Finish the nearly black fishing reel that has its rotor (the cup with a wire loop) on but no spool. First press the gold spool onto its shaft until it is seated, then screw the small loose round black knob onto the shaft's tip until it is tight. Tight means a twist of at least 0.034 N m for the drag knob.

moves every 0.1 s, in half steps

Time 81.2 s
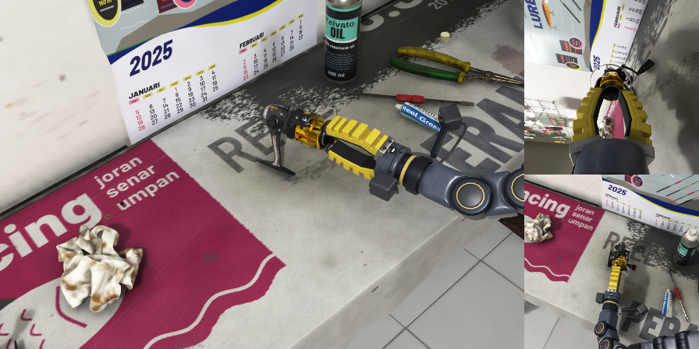C547 R518627381421501561507599507022e585597377

hold
hold
hold
R500500500500500500507
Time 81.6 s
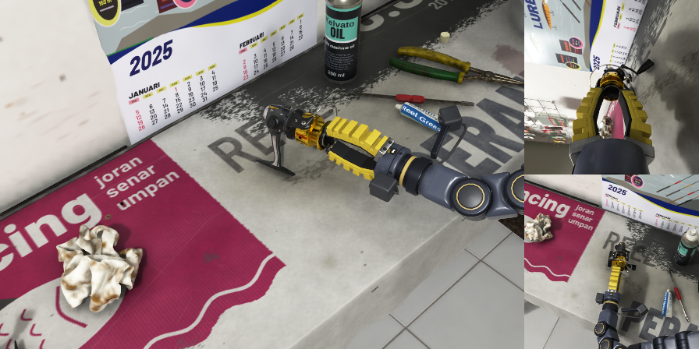C547 R518627381421501561507599508022e585597377

hold
hold
hold
hold
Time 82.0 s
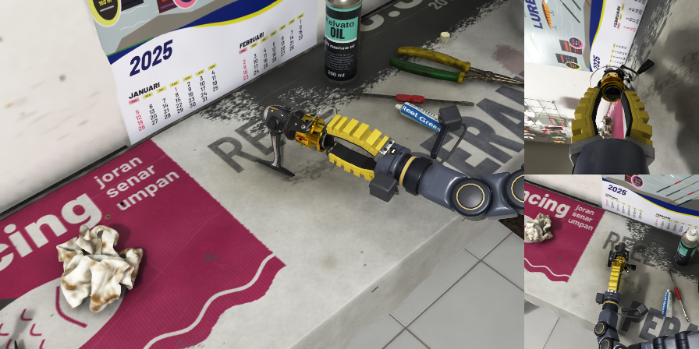C547 R518627381421501561507599508030e585597377

hold
R502500501513500489500
R502500501539498469500
R500500500562496452500
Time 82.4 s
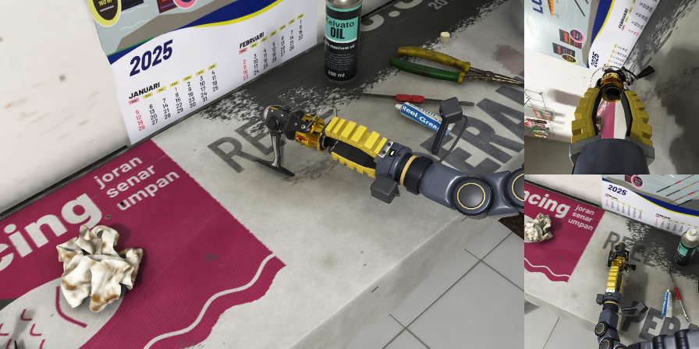C547 R518627381420502560522594527030e584596377

R500500500579496442500
R500500500586496438500
R500500500589496434500
R500500500584496437500
